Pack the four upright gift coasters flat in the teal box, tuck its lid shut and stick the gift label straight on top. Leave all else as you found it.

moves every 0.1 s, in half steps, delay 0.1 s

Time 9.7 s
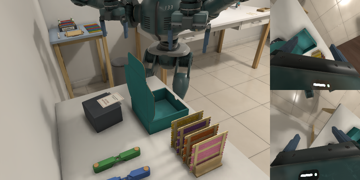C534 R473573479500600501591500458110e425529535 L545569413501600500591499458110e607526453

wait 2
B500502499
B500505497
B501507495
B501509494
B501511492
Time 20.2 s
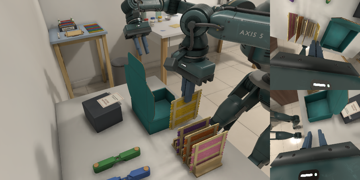C534 R506582439523581446408500462022e549547520 L531583360496600501443497582001e598538324

L467506565507422513500e479490532
L467508567507420515500e478484538
L465508565507420515500e478484542
L467508563508420515500e473486547
L467508563508418515500e472486553
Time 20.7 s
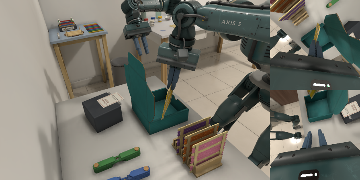C534 R506582439523581446408500462022e549547520 L522584377483598499405483525001e592534335

L469508561507422515500e474486558
L474506554505432513500
L480504542505446509500
L487502525503468506500
L495502510502486502500
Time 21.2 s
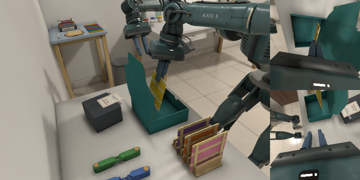C534 R506582439523581446408500462022e549547520 L515586390475596490410473467001e586532348

L498500502
hold
L500500500500500500500
hold
L500502500500500502500
L498514498497500508500
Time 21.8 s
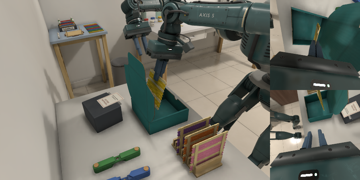C534 R506582439523581446408500462022e549547520 L515586391475596489411473464001e586532348

L494530495495500514500
L489554493492498521500
L485570492489498529500e499510492
L487570493489500527500e496510498
L488556495492500521500e494512501
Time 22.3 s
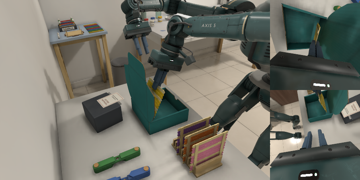C534 R506582439523581446408500462022e549547520 L513596390461590483417457465001e586534346

L490536495495500512500e494512503
L494520497497500506517
L496506500
hold
hold
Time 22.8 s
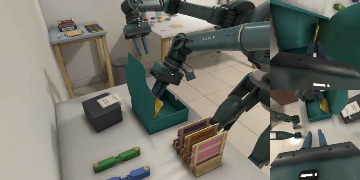C534 R506582439523581446408500462022e549547520 L511605389451585480422447467018e585536346

L502502500500500498518
L506514503500500496500
L512528505503500492500
L523544508505500486500
L533554513508500483500
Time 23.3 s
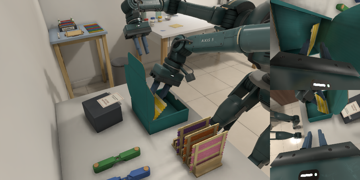C534 R506582439523581446408500462022e549547520 L512608389454586480420450467036e584538346

L537556516510500477500
L535550514511500475500
L527534511510500477500e496520498
L519518508508500481500
L512506505
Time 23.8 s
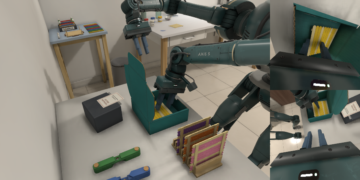C534 R506582439523581446408500462022e549547520 L520621393471595488412469463036e583545345

L504502502502502496500
hold
L500500500500500500500
L500500500
L500498500
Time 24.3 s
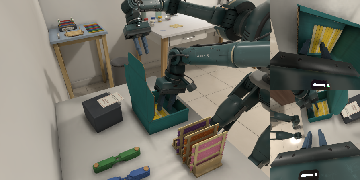C534 R506582439523581446408500462022e549547520 L522622393476597490411474463036e582546345

L500482500
L500462498
L503440490498508498500
L506426479498522496492
L513432457497542494500e531468457
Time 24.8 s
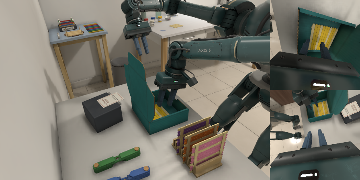C534 R506582439523581446408500462022e549547520 L522614393476597490410474465036e584543344

L521448438495562489500e538480442
L524462422493576487500e543494432
L527470416493582485494e543504434
L527470412493586485500e542506440
L529472413493586485500e539506450
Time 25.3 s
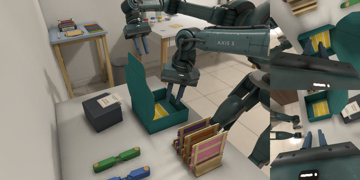C534 R506582439523581446408500462022e549547520 L527601376483598498403483520022e594539329

L527472412493586485500e537508458
L527472412493586487500e534504465
L524474420493578487500
L523478434493564489500
L515486457495542493500
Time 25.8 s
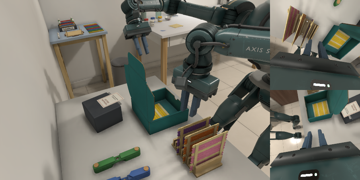C534 R506582439523581446408500462022e549547520 L535593353496600502443496582022e603541318

L506492477498524496500
L501496490
hold
hold
L500520500
